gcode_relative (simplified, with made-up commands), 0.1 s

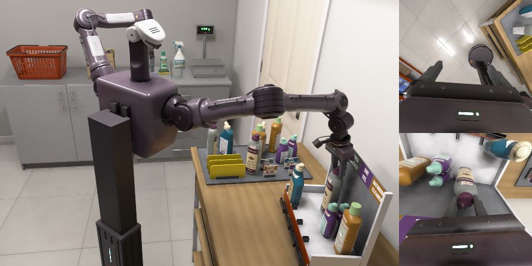R 402 -698 287, 16 -13 -98, 63 77 0, 37. L 415 357 477, 0 0 -100, 0 -100 0, 110. Base. Camera -762 -888 959, 72 53 -45, 61 -80 3

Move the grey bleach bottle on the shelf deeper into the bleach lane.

T1 G91 G1 X0.4 Y-0.5 Z-4.8 A0.0 B0.0 C0.0 S33.5
